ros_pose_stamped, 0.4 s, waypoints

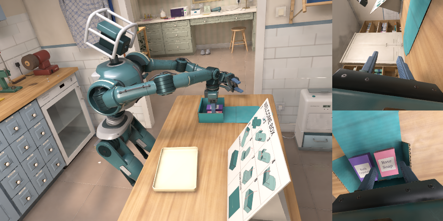R 532 17 936, 0 0 -100, 1 -100 0, 62. L 665 226 967, 50 -86 7, 25 7 -97, 50. Base. Camera 658 -1138 1607, -29 83 -49, 96 25 -15
right_pose: {position: {x: 0.5319, y: 0.0166, z: 0.9362}, orientation: {x: -1.000, y: -0.006, z: 0.000, w: 0.001}}
right_gripper: {position: 0.0623}
left_pose: {position: {x: 0.6650, y: 0.2257, z: 0.9666}, orientation: {x: -0.091, y: 0.676, z: -0.677, w: 0.277}}
left_gripper: {position: 0.0501}
base: {forward: 0.0000, left: 0.0000, turn_left: 0.000}

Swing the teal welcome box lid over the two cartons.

right_pose: {position: {x: 0.4934, y: -0.0242, z: 0.9617}, orientation: {x: -0.999, y: -0.006, z: -0.054, w: 0.000}}
right_gripper: {position: 0.0243}
left_pose: {position: {x: 0.6649, y: 0.2255, z: 0.9666}, orientation: {x: -0.091, y: 0.676, z: -0.677, w: 0.277}}
